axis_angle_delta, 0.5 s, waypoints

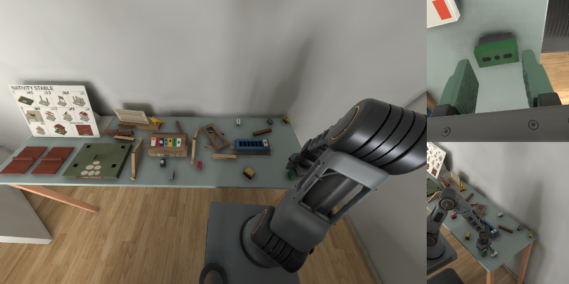R 344 -191 52, -1 1 -100, -99 -13 1, 50. Base. Head 4 52. Camera 14 172 690, 61 4 -79, 7 -100 0

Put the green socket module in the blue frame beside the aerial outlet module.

position: 0.0 0.0 -1.8; rotation: -0.15 -0.23 0.96 0.5; gripper: 1.0
